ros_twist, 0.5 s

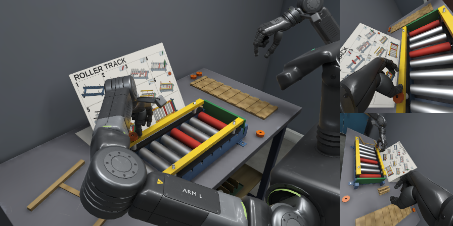R 446 -350 282, 11 14 -98, 64 75 18, 13, tips 15 27 125, 15 66 125, 7 43 74, -10 40 66, -21 39 59. L 570 128 125, 0 1 -100, -48 88 0, 40, tips 14 -24 124, 24 -79 125, 6 -78 126, -10 -40 66, -22 -39 59. Base. Camera 0 607 693, 57 -60 -56, -72 -70 2

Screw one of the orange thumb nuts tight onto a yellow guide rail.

right_twist: {linear: {x: 0.001, y: 0.002, z: 0.000}, angular: {x: 0.00, y: 0.00, z: 0.00}}
right_gripper: {position: 0.013}
right_thumb: {thumb_x: 0.000, thumb_y: 0.000, thumb_z: 0.000}
right_index: {index_x: 0.000, index_y: 0.000, index_z: 0.000}
right_middle: {middle_x: 0.000, middle_y: 0.000, middle_z: 0.000}
right_ring: {ring_x: 0.000, ring_y: 0.000, ring_z: 0.000}
right_little: {little_x: 0.000, little_y: 0.000, little_z: 0.000}
left_twist: {linear: {x: 0.002, y: 0.074, z: -0.002}, angular: {x: 0.00, y: 0.00, z: 0.00}}
left_gripper: {position: 0.039}
left_thumb: {thumb_x: -0.005, thumb_y: -0.007, thumb_z: -0.001}
left_index: {index_x: 0.000, index_y: 0.005, index_z: -0.001}
left_middle: {middle_x: 0.000, middle_y: 0.009, middle_z: -0.001}
left_ring: {ring_x: -0.002, ring_y: 0.001, ring_z: 0.002}
left_little: {little_x: 0.000, little_y: 0.000, little_z: 0.000}
cmd_vel: {linear: {x: -0.001, y: 0.000}, angular: {z: 0.002}}
